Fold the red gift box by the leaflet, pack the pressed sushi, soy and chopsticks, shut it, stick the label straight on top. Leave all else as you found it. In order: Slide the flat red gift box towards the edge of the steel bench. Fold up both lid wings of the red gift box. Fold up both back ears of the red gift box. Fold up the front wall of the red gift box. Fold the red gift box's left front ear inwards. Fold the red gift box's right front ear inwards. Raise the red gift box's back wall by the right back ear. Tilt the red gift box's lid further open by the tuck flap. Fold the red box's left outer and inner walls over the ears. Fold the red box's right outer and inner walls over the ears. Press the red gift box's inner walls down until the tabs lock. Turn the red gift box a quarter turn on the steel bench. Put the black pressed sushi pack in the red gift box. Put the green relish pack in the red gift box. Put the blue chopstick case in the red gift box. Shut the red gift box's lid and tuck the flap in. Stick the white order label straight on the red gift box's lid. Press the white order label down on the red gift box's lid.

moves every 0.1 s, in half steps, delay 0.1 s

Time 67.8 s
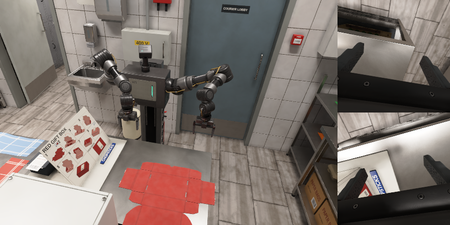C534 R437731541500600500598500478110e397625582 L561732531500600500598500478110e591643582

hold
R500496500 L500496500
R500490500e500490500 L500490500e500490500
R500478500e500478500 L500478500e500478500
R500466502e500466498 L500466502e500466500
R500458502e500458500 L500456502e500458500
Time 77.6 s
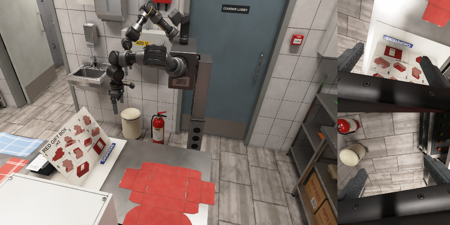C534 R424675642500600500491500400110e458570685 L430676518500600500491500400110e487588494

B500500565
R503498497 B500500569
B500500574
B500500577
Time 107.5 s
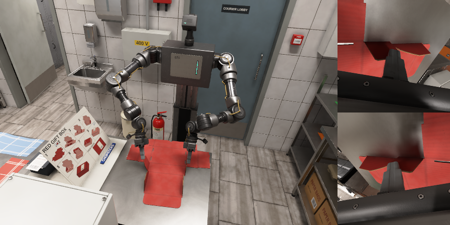C534 R467746485516581444517554582000e415657557 L533744479486584448495447415000e605688527

R500508482502500502505
R497496474 L525502470
hold
R498492509
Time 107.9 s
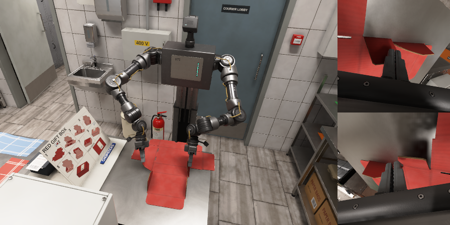C534 R467748482516582444517553583003e415658557 L536747475491585449495448415000e605688526

L500494508
hold
hold
hold
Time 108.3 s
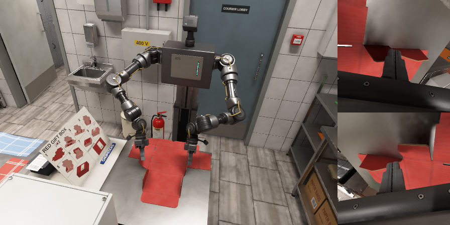C534 R467746483515581444517554583000e415657557 L536745477491585449494448415000e604687526

R535504503502502502500 L502500500
R571508508505504505500
R594518509506506507500e579514455
R589532504506506507500
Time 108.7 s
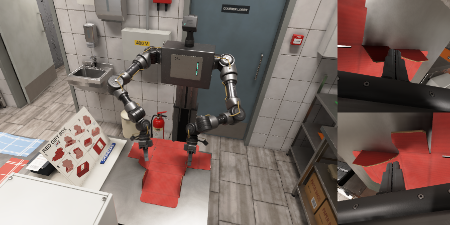C534 R475748484513583446517552584000e419658554 L536745476492585449494448415000e604687526

R574554503506506507500
R554568503505506505500
R529558502505504503500
R511538502 L497498505500502500500
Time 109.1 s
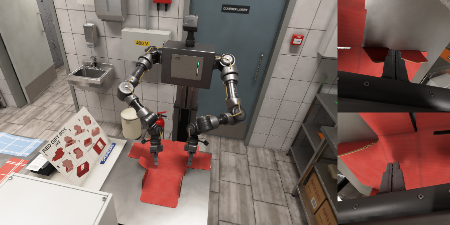C534 R488758484508585449519549585000e434664548 L536746476491586449494448415000e604687526

L490502512503512504500
R500510502 L484508520506520507500
L467516519508520519500
L454520514508516531500
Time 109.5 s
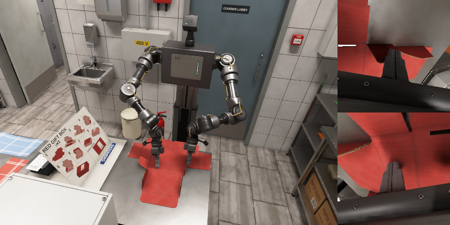C534 R489761484507585449519549585000e437667548 L535746478487586451490449414000e606687526

L445530509508512537500
L446538507508510537500
L453544508506508529500
L462542504504506522500
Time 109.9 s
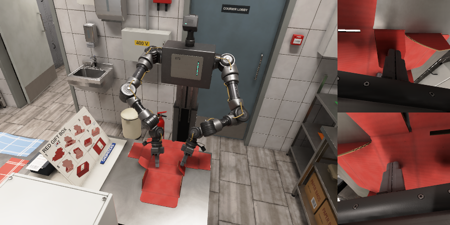C534 R489761484507585449519550585000e437668548 L524752481462583458493453412000e611691530

L472538504
R496502503 L482532502
R480472504501500504500e485472495 L490522502
R459440508502502508500 L498514498
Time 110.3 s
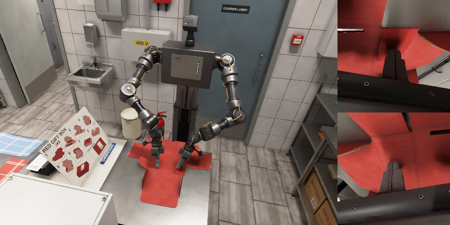C534 R488760484507586449519549585000e437667548 L519759481456580460495453412000e610695533

R431426510502502512500 L500512500
R411440514502502512500
R395464514502504512500 L500512500502500500500
R389486515502504510500e438470527
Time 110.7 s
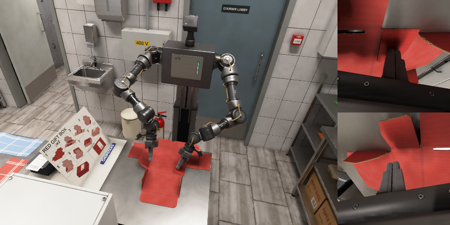C534 R478749486501586449516550585000e429658549 L519759481455580460495453412000e609696533

R391514516502504510500
R403532514502502510500
R440540508502502508500
R486534501
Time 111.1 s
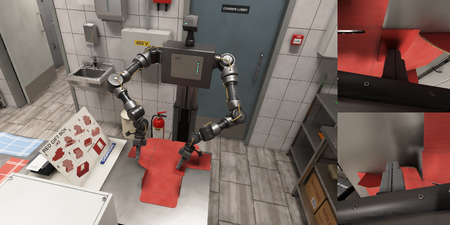C534 R457750490494587450515550585000e418655555 L519759481455580460495453412000e609696533

R522518496
R533500493
R531482492
R531476494
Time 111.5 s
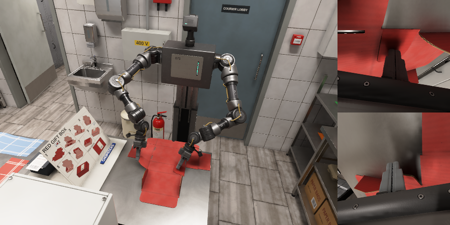C534 R458753490491586450515550585000e419658554 L519759481455580460495453412000e609696533

R531474492
R533474491
R539482492e529488480
R543490493502500498500 L500510500
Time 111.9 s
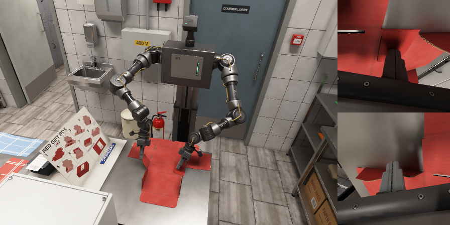C534 R463748489492586450515550585000e422656552 L519759481455580460495453412000e609696533

R545500499500498490500
R546510505498494480500
R546514505496492470500
R550516496495490466500
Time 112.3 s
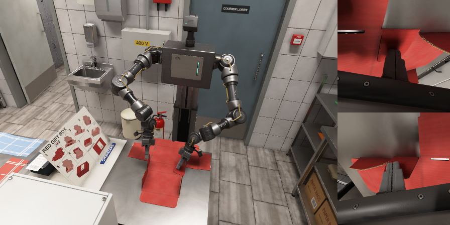C534 R473748489500587450517549585000e425656550 L519759481455580460495453412000e609696533

R553524491496490462500
R555532489497490464500
R547538490496492470500e503540514
R539540492498494480500e514536507
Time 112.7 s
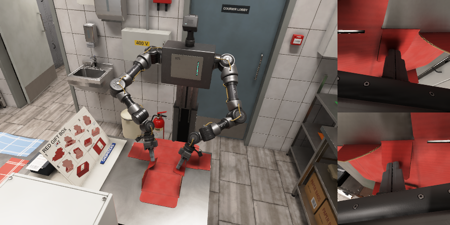C534 R483753487523583448523547585000e421663555 L519759481455580460495453412000e610696533

R527536494e517528503
R518530496499498496500e516524501
R510522498
R502516498
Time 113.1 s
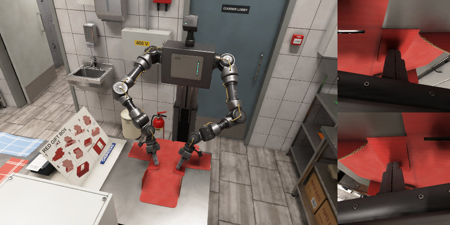C534 R488758487529580448524546585000e424669555 L519759481455580460495453412000e610696533

R502516498
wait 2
R501514496 L500512498
R502514491 L501512494
R505514485502502500500 L503512483502502500500
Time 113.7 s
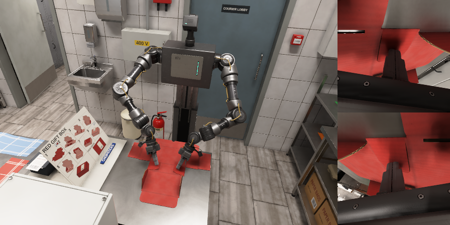C534 R488759487530580448524547585000e425669555 L519759481455580460495453412000e609696533

R507514476502504500500 L505510473502504500500
R510514469502504500500 L507512466
R508514470502504500500 L507510466502504500500
R508514478 L505512474
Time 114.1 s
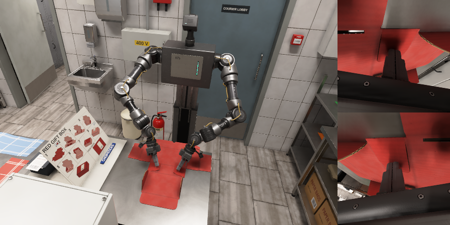C534 R488759484529580447526547585000e427670554 L520759479454580461494453412000e609694532

R503508487 L503506483502502498500
R496482493 L506480489
R489450498 L512448489
R481416506500502500500e455442501 L524414495
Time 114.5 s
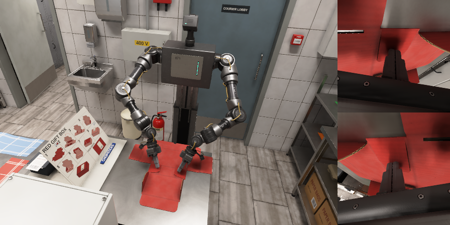C534 R489759481528580447527546585000e429670553 L521759475454580462492454412000e608693531

R480404521500498502540e450432504 L531406514498502500500
R487424527500486512540e471436496 L534424538496506503500
R499456527501470522540e497448486 L534458558496510503500
R509482525500460529540e512456481 L533484571496514503500
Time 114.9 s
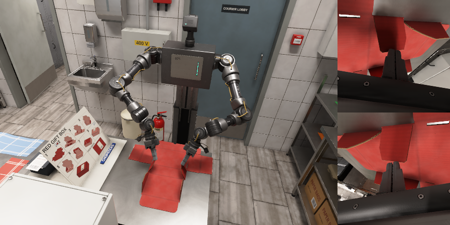C534 R486744483528581448526546585000e421658553 L525744475454580462491453412000e617687528

R512486520500456531540 L531490571495514503500
R513488522500456531540 L529492572495516505500
R511486524500458531540 L526492576495516505500
R512488526500458531536 L524494579495516505500
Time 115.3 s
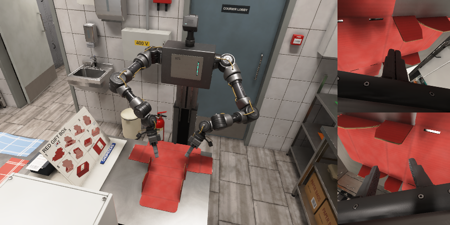C534 R488739487525585454494548587057e424650550 L531740488449578463485450415000e629689534

R515490525502458530500 L520498580493514504500
R515496523502458530500 L520502576495514503500
R517502521500458531500 L518506576495514505500
R518508519500458531500e550472475 L512510577495516505500
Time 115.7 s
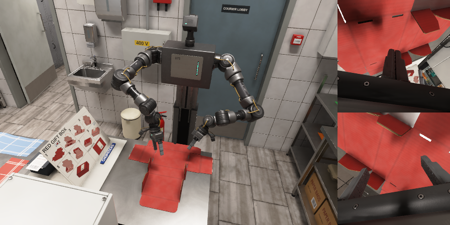C534 R490737493518591462457542580100e430643545 L536739505443574466477445419000e639691541

R518514517500458531500 L508514580495516505500
R517518511500458531500 L504518579495516503500e532520548
R511522506500458531500 L502522577495514503500e527520554
R509526502500458531500 L497530576493514504500e522526559
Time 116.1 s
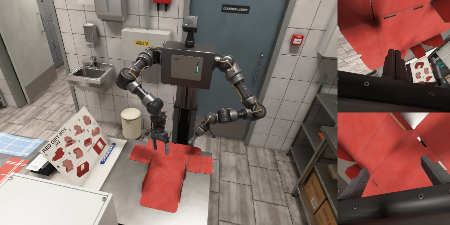C534 R494739496510593466429531563100e440639541 L538741520437571469471442424000e646695549

R509528502500458531500 L493536573493514506500
R508526498500458531500 L486538570495514505500
R507528496500460531500e549522492 L483540567495514505500
R511540494501464526500e546542497 L478544564495514505500
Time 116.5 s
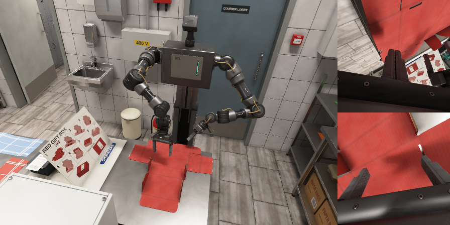C534 R496745496500594467409514540100e452639538 L537747534432568473466438429000e649700560

R512550491500472520500e541554500 L475546558495514505500
R509538494500484512500 L481530537495510503500
R504518497 L491514516
hold
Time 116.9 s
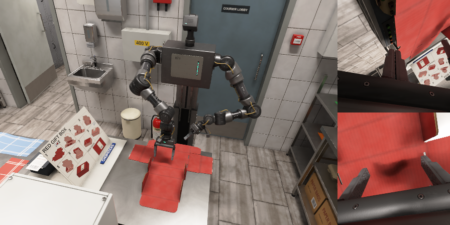C534 R498753495493594467402500521100e460647538 L533755545428566476462435435000e648706570

hold
hold
R504526499
R506550499500500502500e512554508 L500506498
R506554501e510560510 L498544490
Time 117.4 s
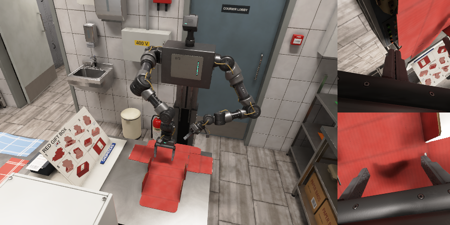C534 R498754495493594467402500521100e460648538 L533755545428565476462434435000e648707570

R502536500 L494584481
R500522498 L489596466502498500500
R498522500 L489576457
R498522500 L493522465504496499500
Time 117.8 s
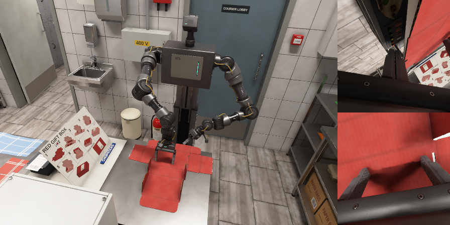C534 R499761494492594467402499521100e461656539 L532768542428565476462434435000e644710572

L499474484508496500500
L498438492511496502500
L499428486513498501500
L497422474515498501500
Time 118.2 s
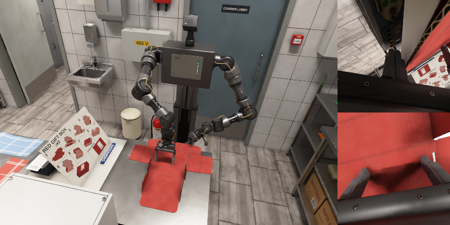C534 R499761494493594466402500521100e461657539 L531768538429566477463437432000e642710568

L493422458516496501500
R498522502 L488432443519496502500
L485444429519496502500
L483460420519496502500
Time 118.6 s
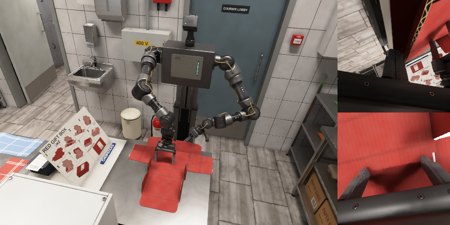C534 R499761494493594466402500521100e461657539 L530753533428568483466444424000e642704558

L485476417518496498500
L485496419509494494500
L486510423500494490500
L487524437495496487500
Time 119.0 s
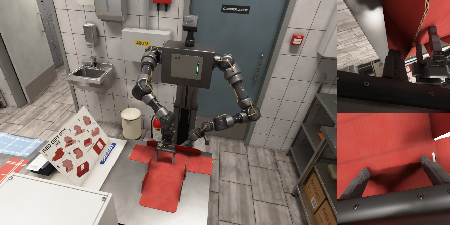C534 R499761494493594466402500522100e461657539 L527748519429570489467453418000e636698546

L489528449496496489500e468492474
L493528467496498493500e479496486
L497526476
L499528484
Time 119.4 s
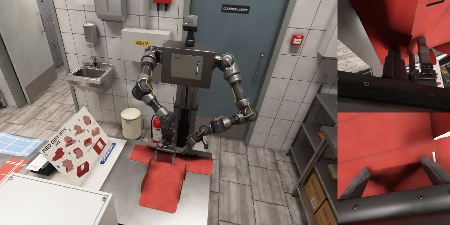C534 R499761494493594466402500522100e461657539 L526752511434574486465454418000e630697541

L499532486
L499532486
hold
hold
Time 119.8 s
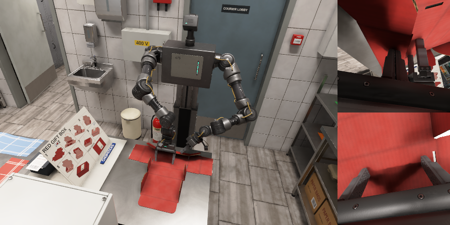C534 R499761495492593465402500521100e461657539 L525754510433573485466452419000e629698542

hold
hold
hold
hold
